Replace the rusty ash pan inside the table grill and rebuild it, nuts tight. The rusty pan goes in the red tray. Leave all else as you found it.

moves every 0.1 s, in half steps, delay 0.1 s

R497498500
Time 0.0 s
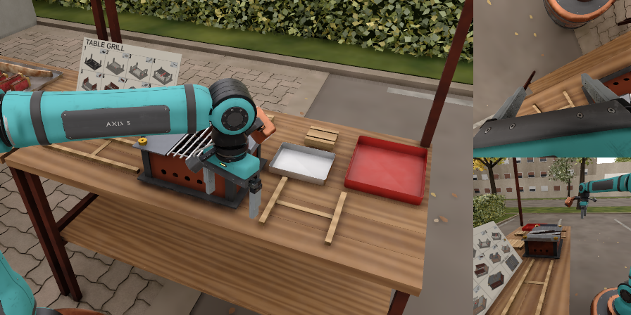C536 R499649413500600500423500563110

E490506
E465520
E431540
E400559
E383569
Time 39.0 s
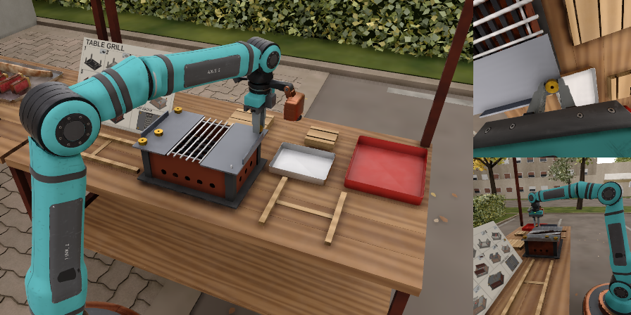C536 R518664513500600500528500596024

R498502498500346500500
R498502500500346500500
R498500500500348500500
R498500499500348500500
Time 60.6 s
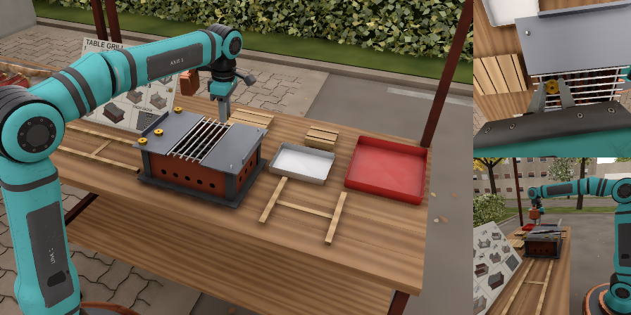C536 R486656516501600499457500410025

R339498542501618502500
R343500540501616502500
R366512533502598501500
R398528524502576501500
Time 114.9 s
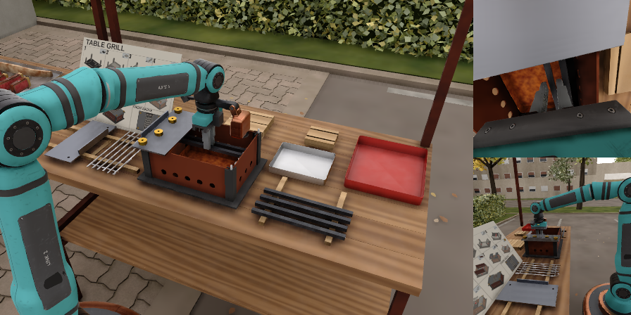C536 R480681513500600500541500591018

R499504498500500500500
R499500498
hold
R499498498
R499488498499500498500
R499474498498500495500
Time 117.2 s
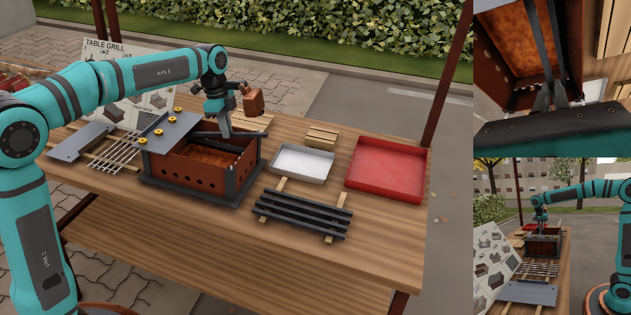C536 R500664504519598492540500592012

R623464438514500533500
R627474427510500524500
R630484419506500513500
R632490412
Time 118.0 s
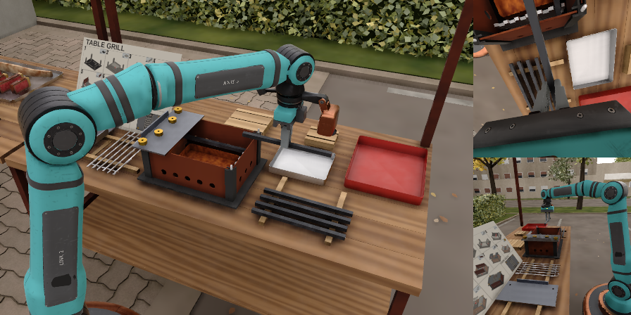C536 R540660481499600500540500592012

R575598447
R548622466
R521636484
R508636492
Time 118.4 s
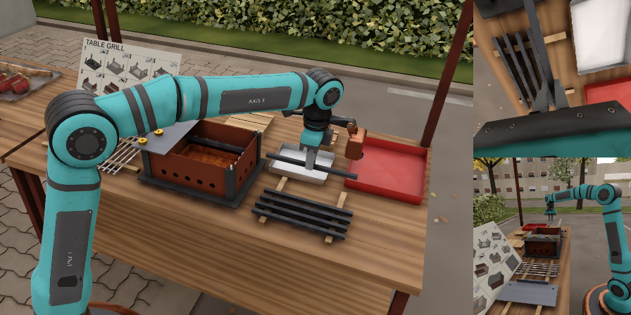C536 R553675472500600500540500592012

R497616499
R496586500
R496548500
R496522500
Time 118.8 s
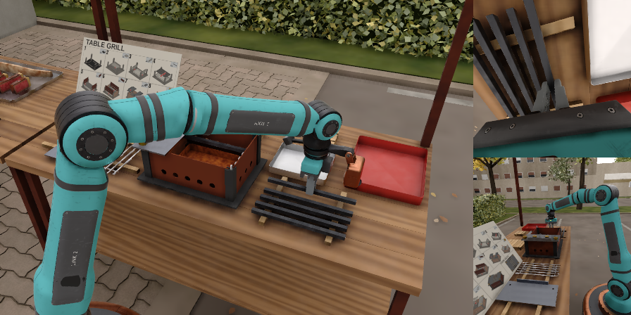C536 R554693472500600500540500592012

hold
hold
R498500501
hold
R498502501500500500510
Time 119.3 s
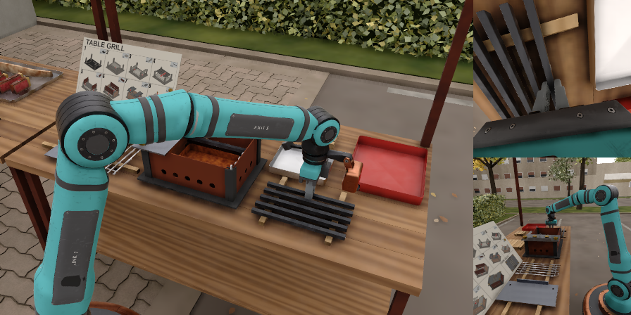C536 R554695472500600500540500592012

R498502501500500500509
hold
hold
R497484499
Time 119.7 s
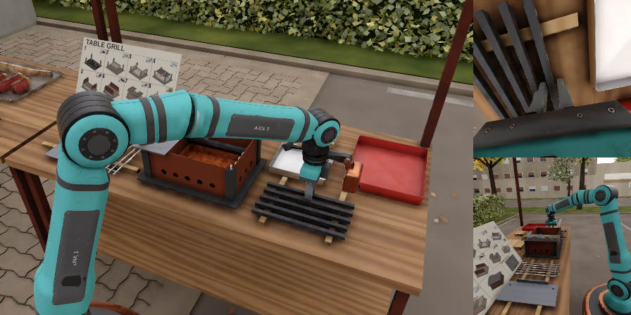C536 R554696472500600500540500592021

R497464499
R491438504
R479416511
R456406528500500500497
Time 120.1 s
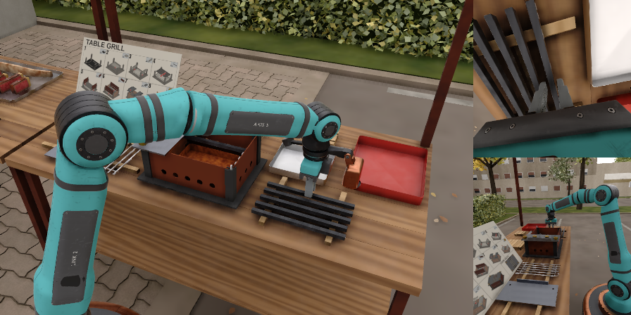C536 R553689472500600500540500592021

R427406547
R403408562
R388412573
R381414576
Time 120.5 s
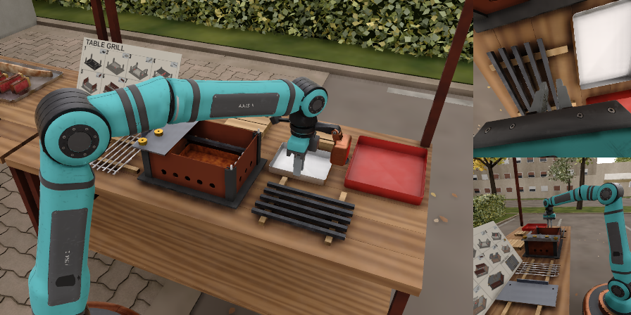C536 R540674481500600500540500592018

R377420578
R372430582
R369444584
R364460588
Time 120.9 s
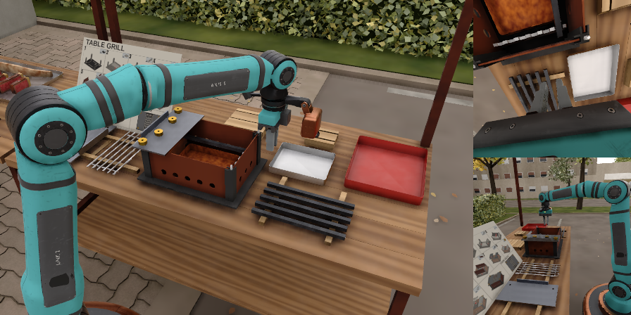C536 R521663493501600500540500592018

R362476589
R360488590
R360496590
R367506585
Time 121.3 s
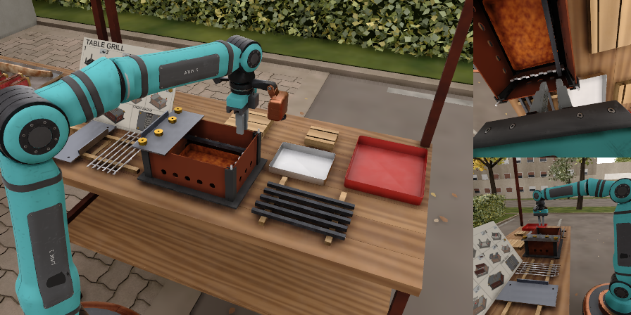C536 R500660508501600499540500592018

R384520575
R411538557
R444552536
R469550518
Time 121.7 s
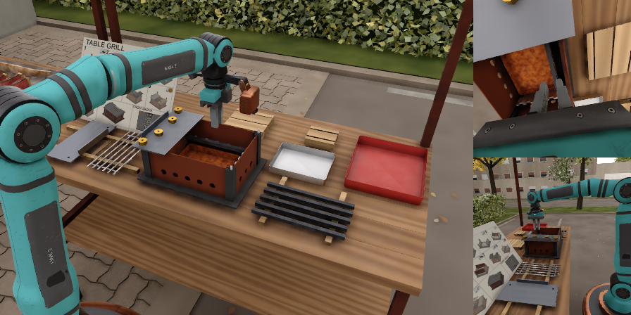C536 R484665518500600499540500592018

hold
hold
R497502499
hold
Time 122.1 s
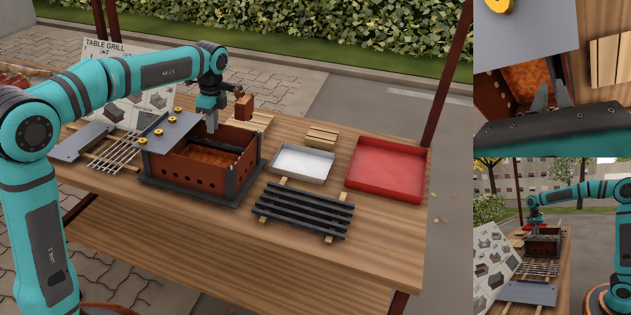C536 R482669519500600500540500592018

hold
R499514498
R500528500
R500548500
R499558498500502500500
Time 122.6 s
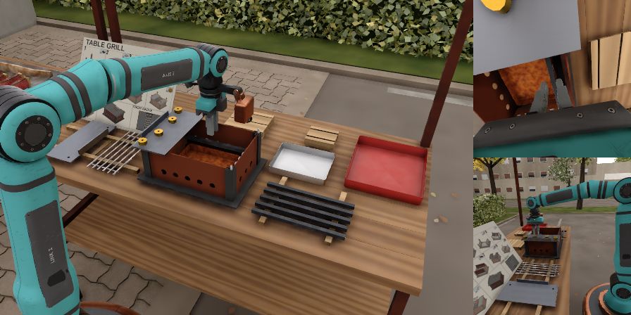C536 R483673519500600500540500592018

R499558498
R499550498
R499534498
R499518498502500499483
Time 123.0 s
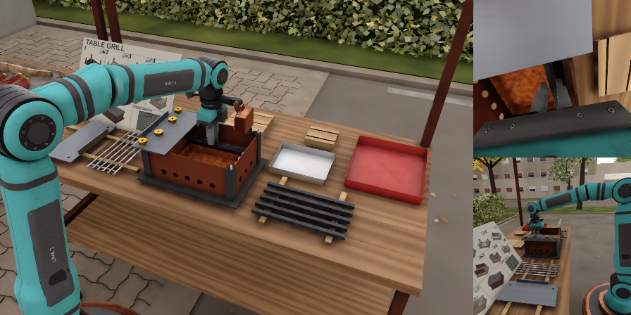C536 R483681519500600500541500591018

hold
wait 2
R497496499
R497486499499500498500
R499472498498500495500
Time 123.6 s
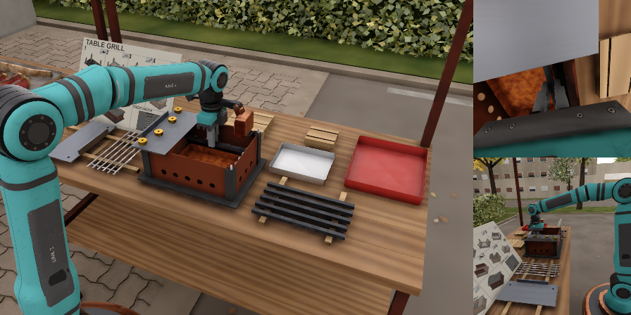C536 R483682519500600500541500591012

R499452498491500480500
R501440497485498467500
R499440498483498462500
R499448498485498465500
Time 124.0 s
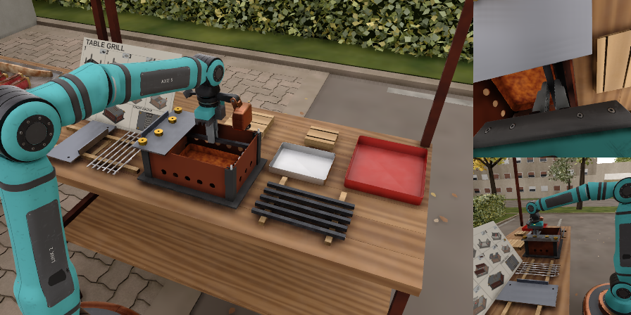C536 R483676519511599495541500591012

R499464498490500476500
hold
hold
hold
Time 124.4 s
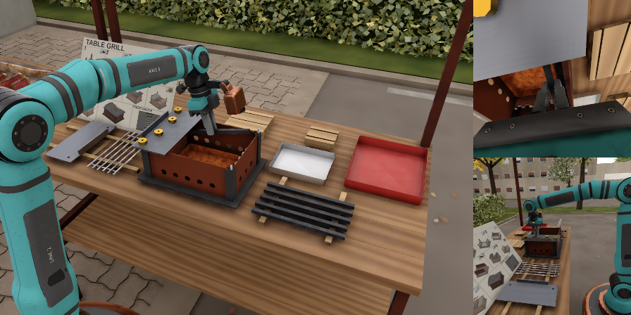C536 R483671519524597490540500592012

hold
R518490490
R539482480
R569472468
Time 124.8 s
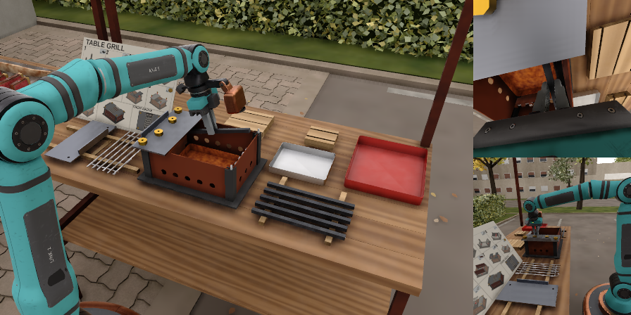C536 R485670518524597490540500592012

R591464458501500502500
R605458452503500507500
R612456447506500515500
R616456445512500527500
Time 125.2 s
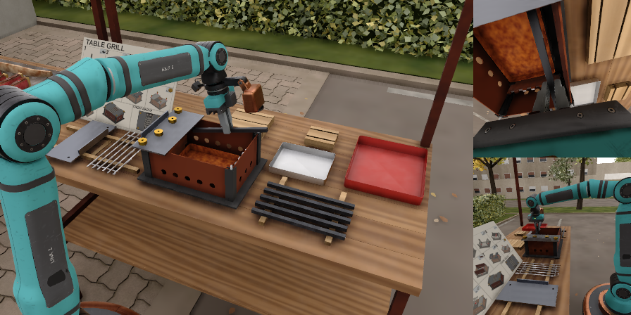C536 R500665511520598491540500592012

R619458444515500535500
R625466437514500533500
R631474430512500523500
R633484420507500512500
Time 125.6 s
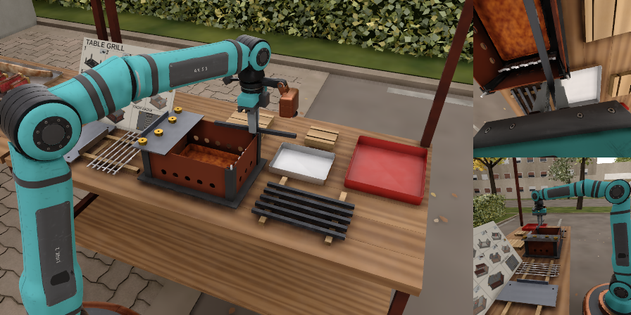C536 R519659502502600499540500592012

R634490416
R635498413
R633510414
R623536422
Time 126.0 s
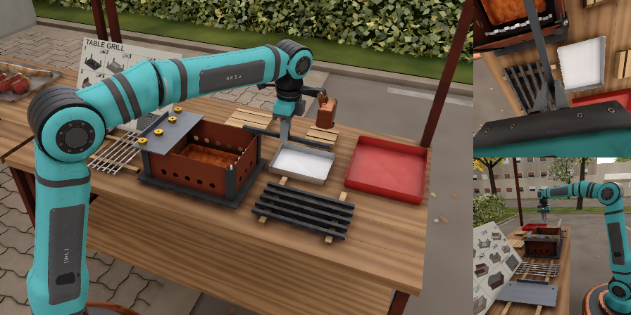C536 R541659489500600501540499592012

R606564432
R577598451
R549622468
R523636483
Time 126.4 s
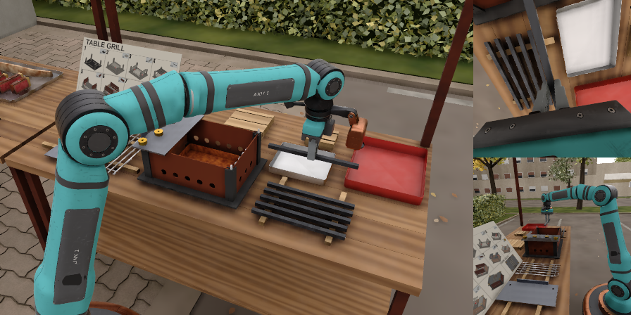C536 R556672480500600501540500592012

R506636493
R497614499
R496586500
R496550500500500500500
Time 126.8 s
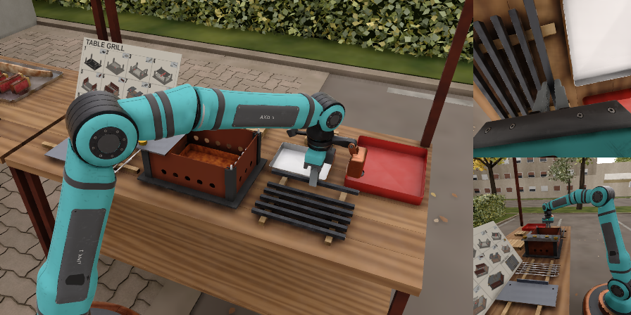C536 R557692479500600500540500592012

hold
hold
R498498501
R498498501
hold
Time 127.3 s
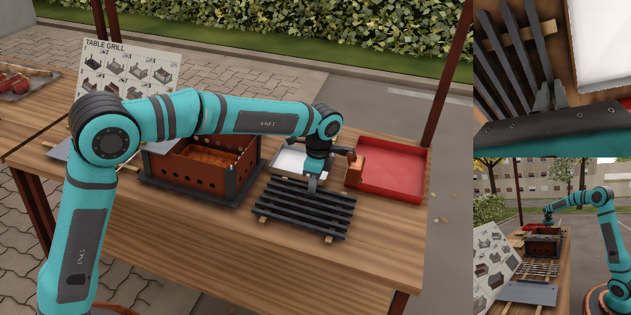C536 R557695479500600500540500592012

R498500501500500500510
R497500499500500500509
hold
hold
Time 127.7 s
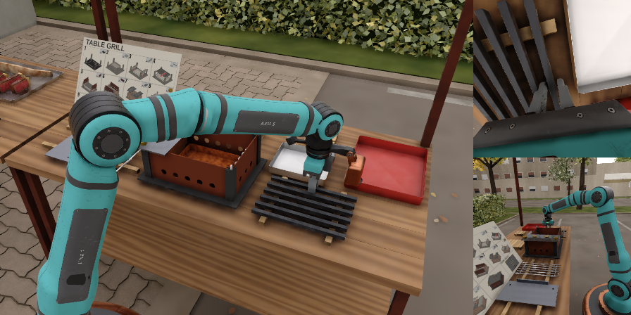C536 R557696479500600500540500592021

R497484499
R498464501
R490438502500496500500
R478420505500488500500
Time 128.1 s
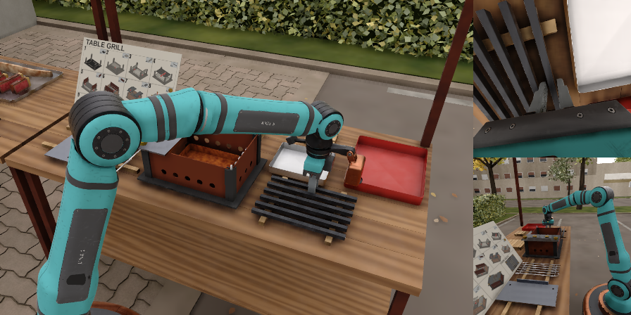C536 R557693479500600500540500592021

R452410510498472501492
R418410517496452502500
R389412522494434500500
R370412526492424500500
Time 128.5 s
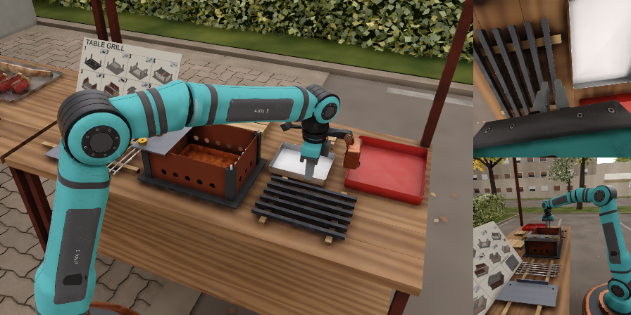C536 R549680481500600499524501597013

R363414528492418500500
R358416529492416501500
R355426529494414500500
R350440532494414499500
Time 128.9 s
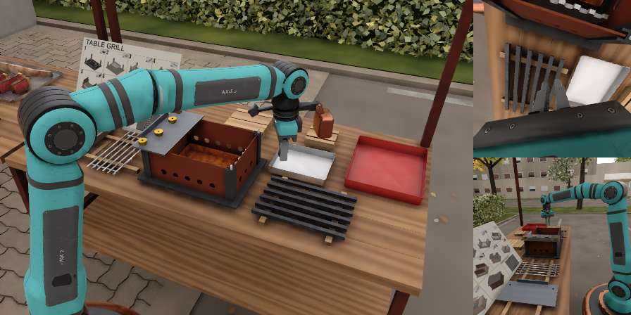C536 R528667485502600494480506598013

R349462533494414498500
R349486533493412497500
R368520529493412496500
R393554523493412495500
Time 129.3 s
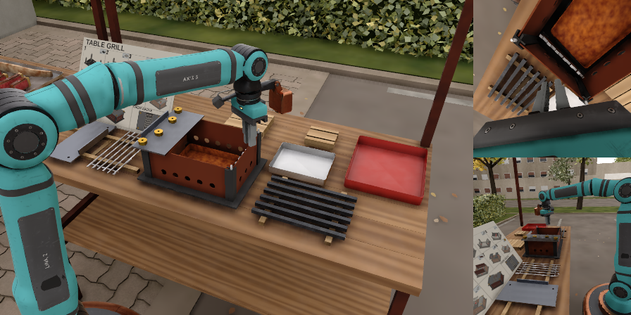C536 R505661490506599492438510578013

R429576516496422496500
R458578510497438497500
R479560505499458498500
R491536500
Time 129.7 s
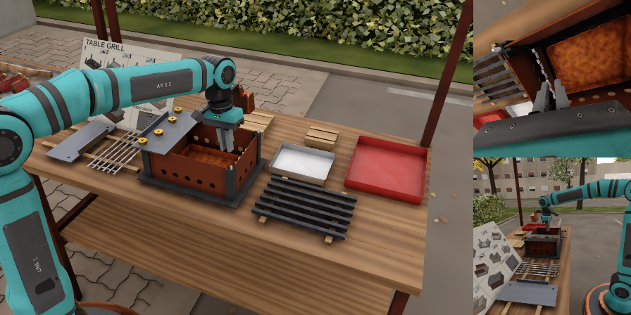C536 R494672493512599493412514546013

hold
hold
hold
hold
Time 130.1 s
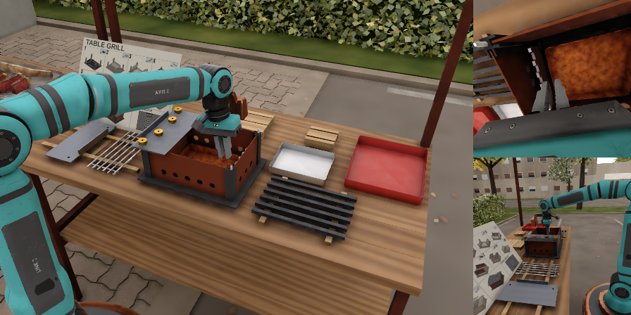C536 R493675493513599494409514540013

E493500
E474500
E445500
E411500
E380500
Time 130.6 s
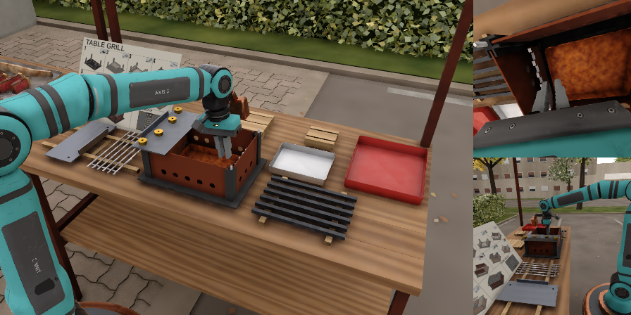C536 R493675493512599494409514540013

E355500
E340500
E335500
E341500
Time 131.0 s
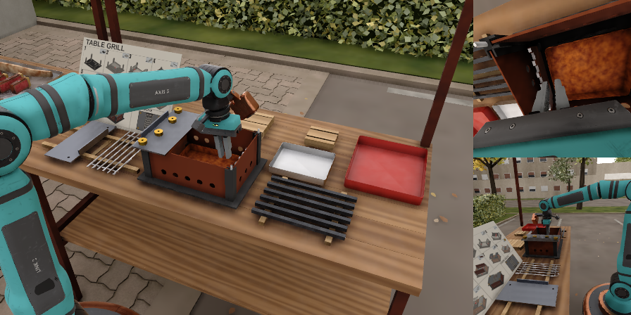C536 R493675493512599494409514540013

E357500
E382500
E415500
E450500
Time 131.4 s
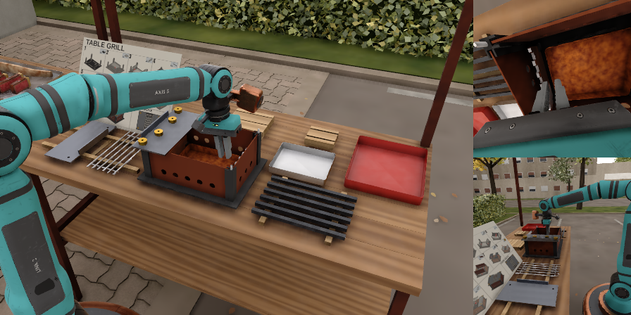C536 R493675493512599494409514540013

hold
hold
hold
hold
hold
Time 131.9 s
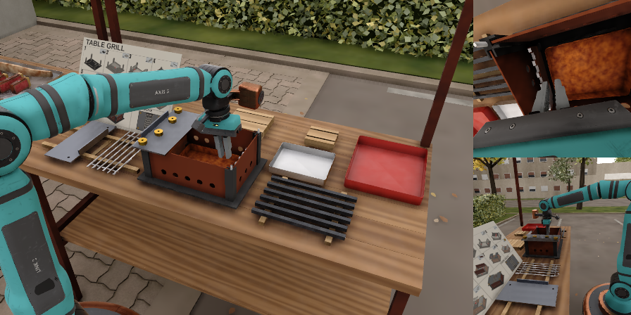C536 R493675493512599494409514540013

hold
R501516498
R503536497502500500500
R507560496
R509574495
R508576494
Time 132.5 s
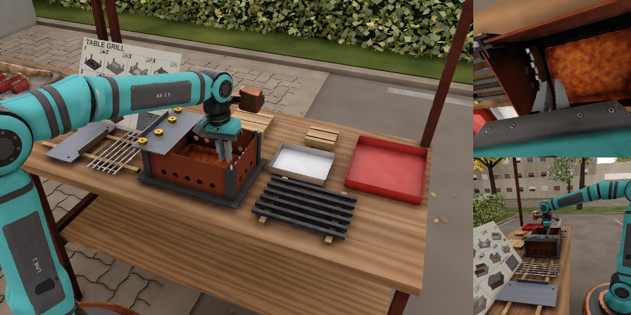C536 R494681493513599494409514540013

R509566496
R505544496
hold
hold
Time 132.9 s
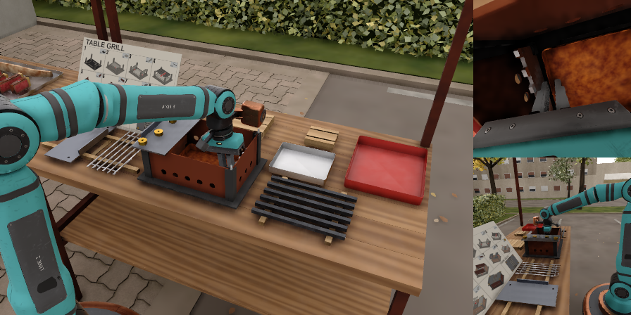C536 R495692492512599495409514540013

hold
hold
R500498500500498500488
hold
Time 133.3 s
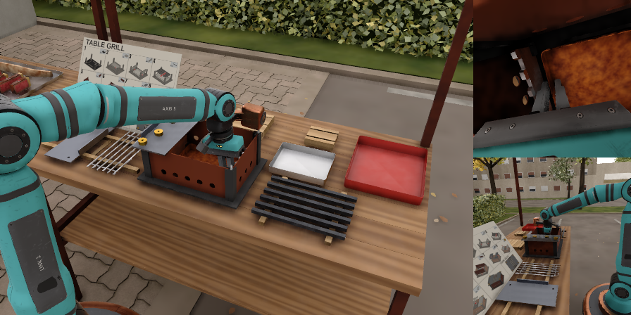C536 R495692492513599495409514540005

hold
R499500498499500498500
R499492498
R497480499
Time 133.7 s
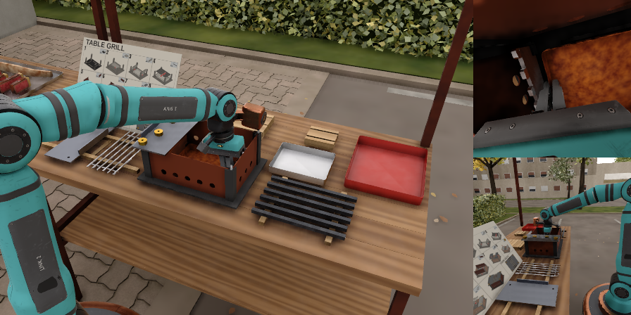C536 R495692492511599495409512539004

R496464500
R496450500498502495500
R496444500497502493500
R496442500496500491500
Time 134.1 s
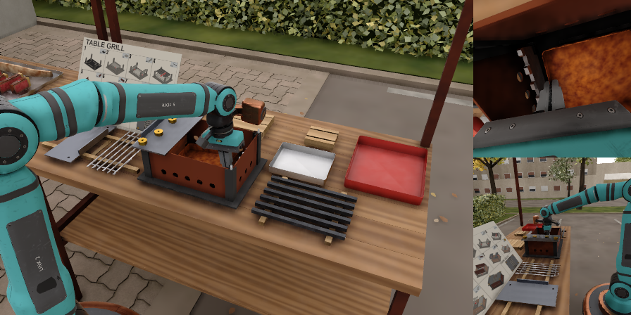C536 R495686492513599494409514540003

R494450500497500493500
R494464500
hold
R497490500501500501500
